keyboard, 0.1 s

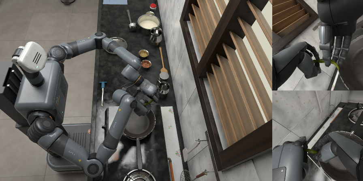R 113 1025 541, 43 62 65, 47 46 -75, 7, tips 17 34 124, 24 58 125, 6 57 125, -13 53 121. L 158 1015 563, 50 85 -17, -66 50 56, 0, tips 16 -34 107, 24 -53 108, 6 -45 63, -14 -43 56. Camera 1276, 4 85 52, 100 -5 0

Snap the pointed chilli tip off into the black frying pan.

R> x7
